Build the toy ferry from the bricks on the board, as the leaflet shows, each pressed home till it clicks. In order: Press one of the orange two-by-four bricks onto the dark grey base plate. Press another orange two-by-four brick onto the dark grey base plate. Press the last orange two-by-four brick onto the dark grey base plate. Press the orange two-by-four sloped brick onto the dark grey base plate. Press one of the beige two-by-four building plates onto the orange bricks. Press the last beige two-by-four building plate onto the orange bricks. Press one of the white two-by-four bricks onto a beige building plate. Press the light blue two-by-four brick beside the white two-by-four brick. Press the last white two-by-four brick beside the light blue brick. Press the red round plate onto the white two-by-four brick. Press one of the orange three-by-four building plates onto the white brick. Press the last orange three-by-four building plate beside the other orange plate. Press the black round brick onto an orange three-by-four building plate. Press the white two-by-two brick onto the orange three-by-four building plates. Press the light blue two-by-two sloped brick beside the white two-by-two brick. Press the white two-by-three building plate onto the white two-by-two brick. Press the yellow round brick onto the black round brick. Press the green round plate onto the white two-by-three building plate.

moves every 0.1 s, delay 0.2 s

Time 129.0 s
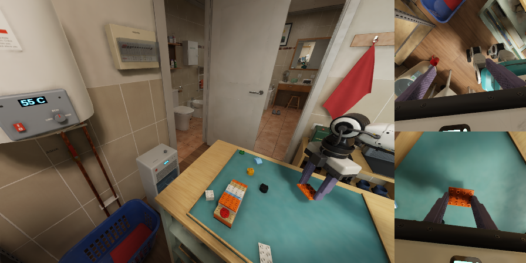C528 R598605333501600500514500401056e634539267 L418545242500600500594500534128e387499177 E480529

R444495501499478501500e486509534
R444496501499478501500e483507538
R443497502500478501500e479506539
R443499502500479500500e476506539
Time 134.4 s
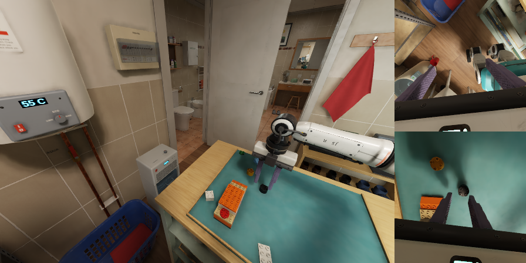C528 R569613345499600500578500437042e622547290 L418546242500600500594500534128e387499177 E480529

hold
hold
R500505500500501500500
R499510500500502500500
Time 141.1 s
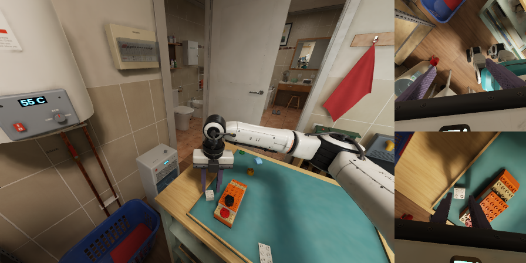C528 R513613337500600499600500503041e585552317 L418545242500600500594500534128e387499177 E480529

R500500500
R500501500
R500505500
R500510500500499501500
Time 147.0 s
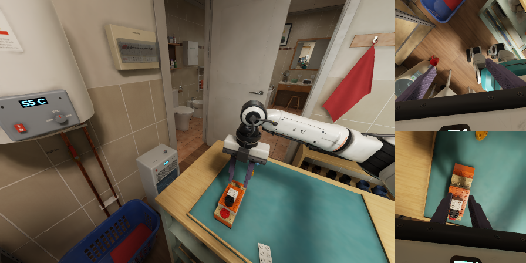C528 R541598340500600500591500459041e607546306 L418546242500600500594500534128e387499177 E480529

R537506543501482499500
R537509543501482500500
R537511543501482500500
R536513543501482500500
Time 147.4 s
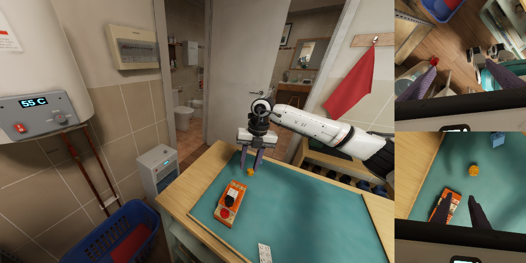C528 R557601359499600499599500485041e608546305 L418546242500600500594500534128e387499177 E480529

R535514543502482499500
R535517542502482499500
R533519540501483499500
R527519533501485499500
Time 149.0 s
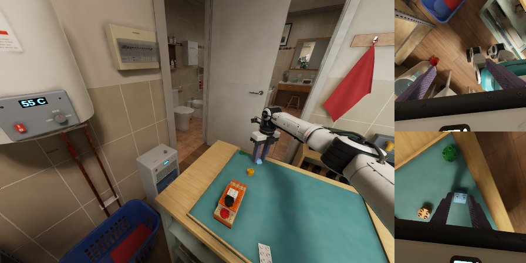C528 R582619389500600500596500529041e592551314 L418546242500600500594500534128e387499177 E480529

R500500500
R500500500500500500476
hold
hold
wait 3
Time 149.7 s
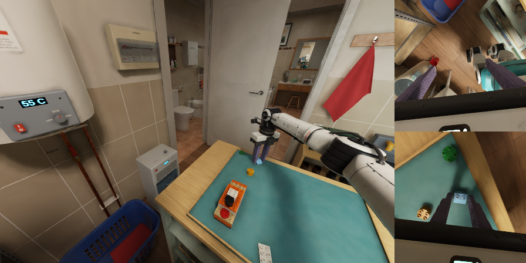C528 R582620389500600500596500529031e592551314 L418546242500600500594500534128e387499177 E480529

R500499500
R500492500
R498484498500498500500
R492479491500486500500
R485478483500474500500
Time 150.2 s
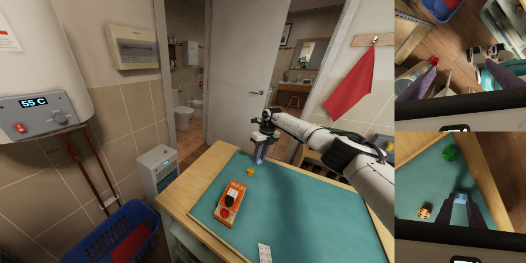C528 R582617389500600500595500530030e593549314 L418546242500600500594500534128e387499177 E480529

R479479476499466500500
R475480471499462501500e519492489
R472482468499460501500
R472485467499460500500
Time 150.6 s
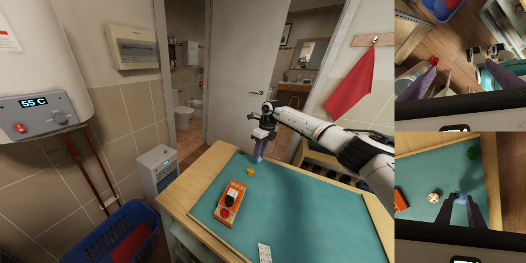C528 R575608381501600501575499566030e602546309 L418546242500600500594500534128e387499177 E480529

R471488467498460500500
R471489467498460500500
R470490466499460501500
R470492466499460501500
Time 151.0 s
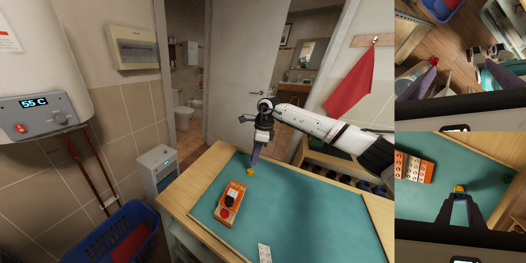C528 R562602366501600501524499597030e607545306 L418546242500600500594500534128e387499177 E480529

R470494466499460500500
R470496466499460500500
R470498466499460500500
R471500467498461500500e494499505
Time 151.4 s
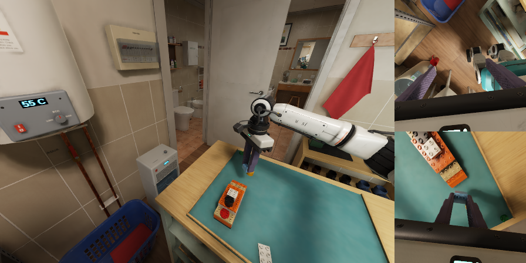C528 R550598351500600501464499593030e608545305 L418546242500600500594500534128e387499177 E480529

R475503472499467500500e494497505
R481504479499475501500e496500503
R490503488499486501500
hold
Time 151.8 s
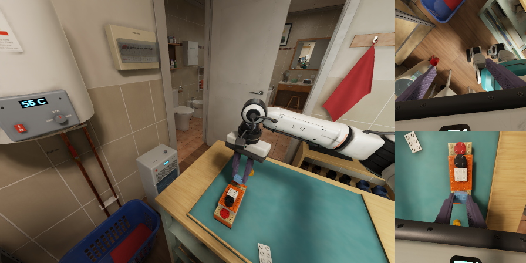C528 R538599338500600501421500561030e605544307 L418546242500600500594500534128e387499177 E480529

hold
hold
R500504501
R500509501
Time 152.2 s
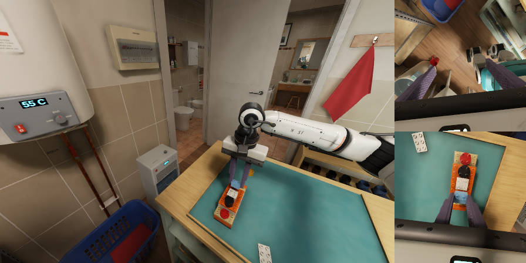C528 R537600336500600500416500554030e605545307 L418546242500600500594500534128e387500177 E480529

R500514500
R500516499
R500511499
R500505500
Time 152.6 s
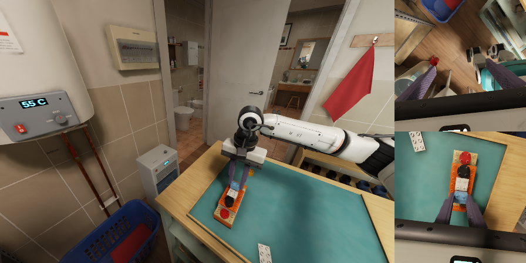C528 R537604336500600500416500555030e605547307 L418546242500600500594500534128e386500177 E480529

R500504500
R500506500
R500507500
R500508500
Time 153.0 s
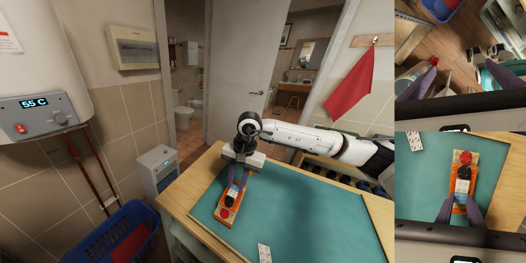C528 R536607336500600500416500555030e605548307 L418546242500600500594500534128e386500177 E480529

R500509500
hold
R500504500
R500500500
hold
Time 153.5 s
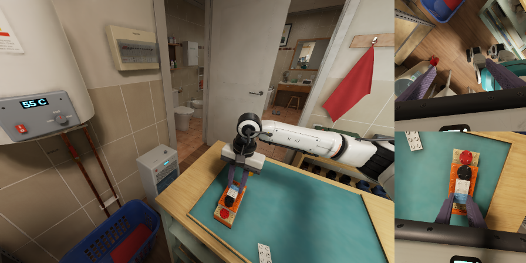C528 R537607336500600500416500555030e606548307 L418546242500600500594500534128e386500177 E480529

hold
hold
hold
R500499500500500500511
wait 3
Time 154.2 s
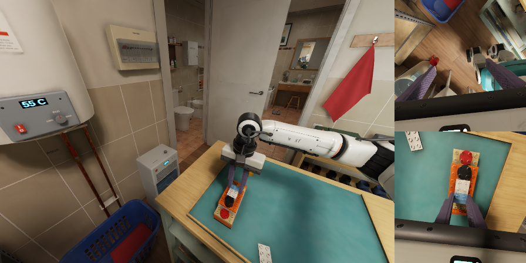C528 R536607336500600500416500555030e606548307 L418546242500600500594500534128e386500177 E480529

R500500500
hold
R500493500
R500480500
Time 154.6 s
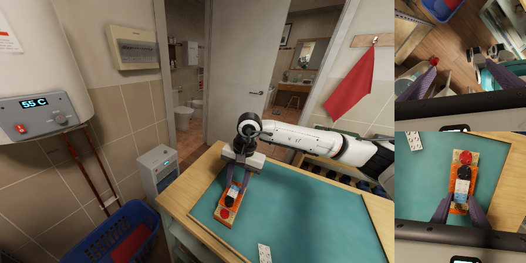C528 R536607336500600500416500555041e606548307 L418546242500600500594500534128e387500177 E480529

R498475490500497500500
R496479472500490499500
R494491456500484499500
R492506446500482500500
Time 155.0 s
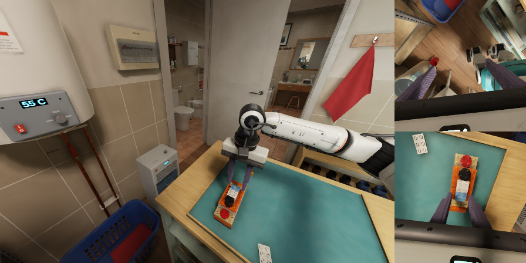C528 R536598330500600500413500549041e606545307 L418546242500600500594500534128e387500177 E480529

R491519445499481500500
R492530448499480500500
R493535457499481500500e498511501
R496533470499485500500
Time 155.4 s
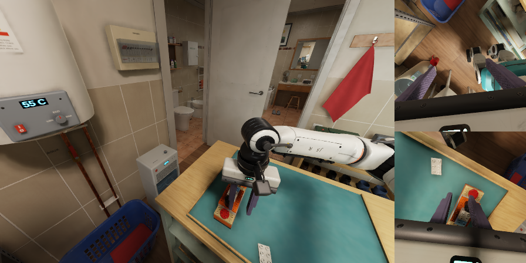C528 R532605307500600501402500522041e607548306 L418546242500600500594500534128e387500177 E480529

R497524483499490500500
R499511493
hold
hold
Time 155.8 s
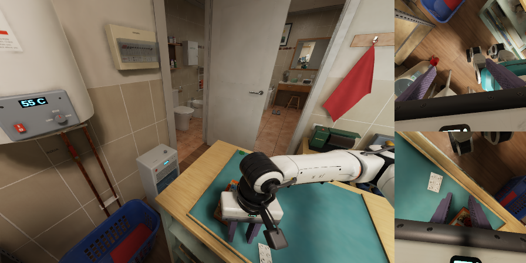C528 R531615299500600501400500506041e606551306 L418545242500600500594500534128e387499177 E480529

R500500500 B500500499
B500500489
B500500472
R501500500 L501500501 B500500455
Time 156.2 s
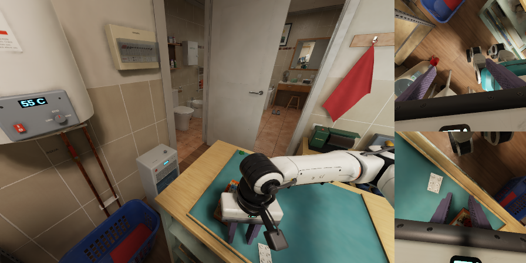C528 R531615299500600500400500506041e606551306 L418546242500600500594500534128e387499177 E480529

B500500446
R501500500 B500500446
B500500455
B500500471
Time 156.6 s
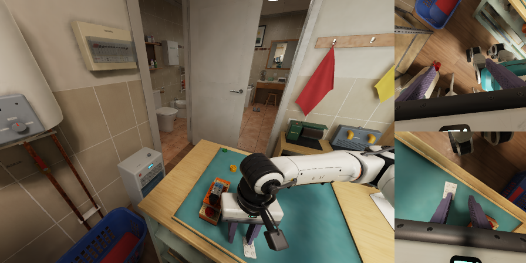C528 R531615298500600500400500506041e606551306 L418546242500600500594500534128e387499177 E480529

R499500500
L499500499
hold
hold
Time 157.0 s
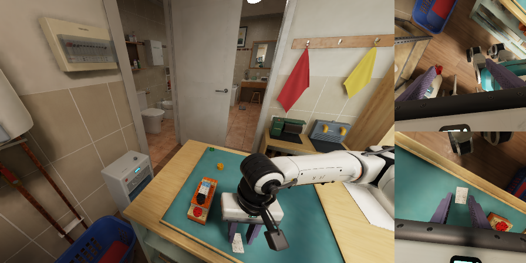C528 R531615298500600500400500506041e606551306 L418545242500600500594500534128e387499177 E480529

hold
R500509501
R499517501500499500500
R499515500
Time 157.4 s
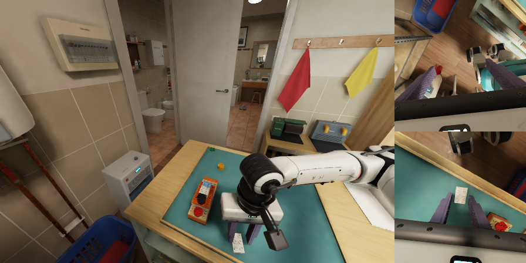C528 R531616299500600500400500506041e606552306 L418546242500600500594500534128e387499177 E480529

R499509500
R500505500
hold
hold
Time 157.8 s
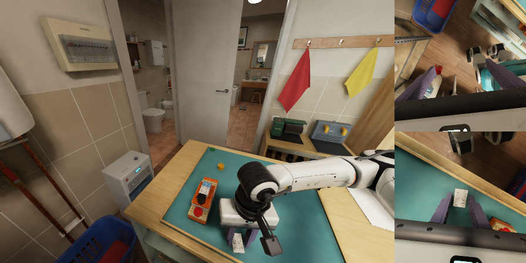C528 R531621299500600500400500505041e606554306 L418545242500600500594500534128e387499177 E480529

hold
R500500500500500500476
hold
hold
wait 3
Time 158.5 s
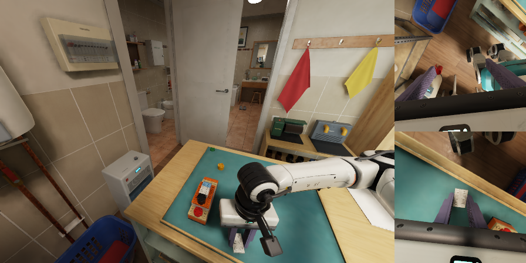C528 R531621299500600500400500506031e606554306 L418545242500600500594500534128e387499177 E480529

R500495500
R500488500
R497480505500502500500
R492473513500505500500
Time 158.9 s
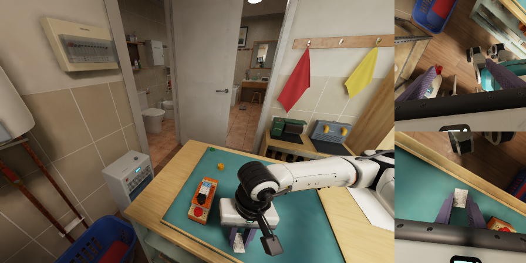C528 R531619299500600500400500505031e606553306 L418545242500600500594500534128e387499177 E480529

R485470521499507500500
R480471529499508500500
R477474535500509500500
R475479538501509500500
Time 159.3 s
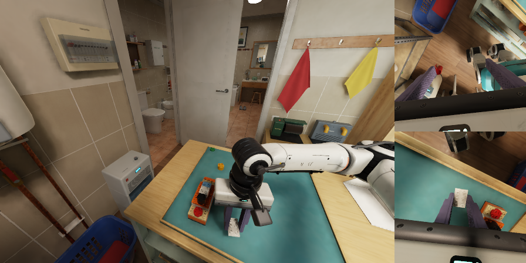C528 R525606308500600499401500515031e599549311 L418546242500600500594500534128e387499177 E480529

R474485540501509500500
R472490541501509500500e472493513
R475497538501508500500e473493511
R480505531501506500500e480500507
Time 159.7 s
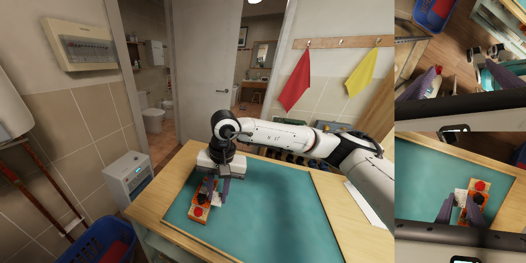C528 R513599325501600499404501529031e586546317 L418546242500600500594500534128e387499177 E480529

R487507520502504501500
R495504509
hold
R500501500500500500500
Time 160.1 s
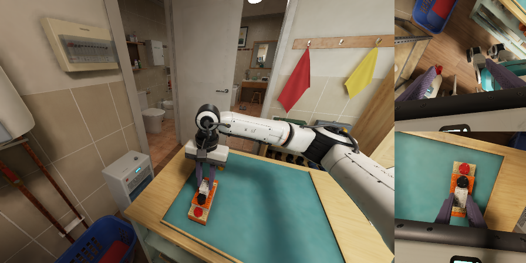C528 R507601334500600500406500535031e580546319 L418546242500600500594500534128e387499177 E480529

hold
hold
hold
R501503499
